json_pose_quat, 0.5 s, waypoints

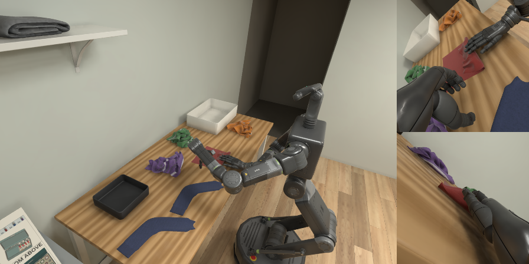R 422 -18 -26, 60 -7 -79, 80 4 60, 30, tips 56 104 74, 27 144 96, 4 153 102, -18 145 97, -40 123 85. L 521 208 132, 0 0 -100, -8 100 0, 54, tips 15 -12 124, 21 -81 125, 4 -82 125, -13 -82 122, -28 -84 110. Base. Camera 20 1278 1052, 39 -77 -50, -88 -48 5
{"right": {"position": [0.422, -0.018, -0.026], "rotation": [0.255, 0.663, 0.676, 0.196], "gripper": 0.030, "thumb": [0.056, 0.104, 0.074], "index": [0.027, 0.144, 0.096], "middle": [0.004, 0.153, 0.102], "ring": [-0.018, 0.145, 0.097], "little": [-0.040, 0.123, 0.085]}, "left": {"position": [0.521, 0.208, 0.132], "rotation": [0.002, 0.040, -0.999, 0.000], "gripper": 0.054, "thumb": [0.015, -0.012, 0.124], "index": [0.021, -0.081, 0.125], "middle": [0.004, -0.082, 0.125], "ring": [-0.013, -0.082, 0.122], "little": [-0.028, -0.084, 0.110]}, "base": [0.000, 0.000, 0.000]}

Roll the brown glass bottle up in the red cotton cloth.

{"right": {"position": [0.411, -0.018, -0.027], "rotation": [0.255, 0.663, 0.676, 0.195], "gripper": 0.029, "thumb": [0.056, 0.103, 0.075], "index": [0.027, 0.143, 0.097], "ring": [-0.017, 0.144, 0.098], "little": [-0.040, 0.122, 0.085]}, "left": {"position": [0.521, 0.209, 0.133], "rotation": [0.005, 0.040, -0.999, 0.000], "gripper": 0.055, "middle": [0.004, -0.081, 0.125], "little": [-0.027, -0.083, 0.110]}, "base": [0.000, 0.001, 0.000]}
